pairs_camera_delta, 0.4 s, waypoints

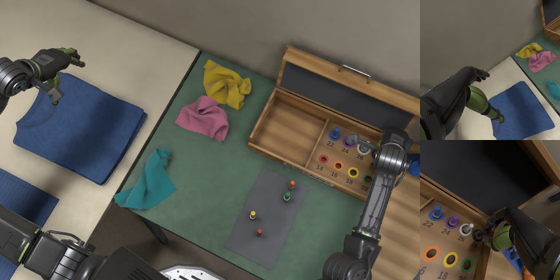R 491 23 1483, 7 33 94, 51 -82 25, 16, tips 15 31 124, 24 63 125, 6 63 125, -10 40 66, -22 39 60. L -352 -144 1293, 5 35 94, -45 85 -29, 96, tips 15 12 123, 21 -106 124, 4 -106 125, -13 -107 122, -28 -104 102. Base. Camera 2371, -4 -35 -94

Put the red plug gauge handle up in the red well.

R: position x=-2 y=+0 z=-7 rotation rx=-0.1 ry=-0.2 rz=-0.1 grip=+1 thumb thumb_x=+0 thumb_y=+0 thumb_z=+0 index index_x=+0 index_y=-1 index_z=+0 middle middle_x=+0 middle_y=+0 middle_z=+0 ring ring_x=+0 ring_y=+0 ring_z=-1 little little_x=+0 little_y=+0 little_z=+0 | L: position x=+0 y=+0 z=+0 rotation rx=+0.2 ry=+0.1 rz=+0.5 | base forward=+0 left=+0 turn_left=+0.0
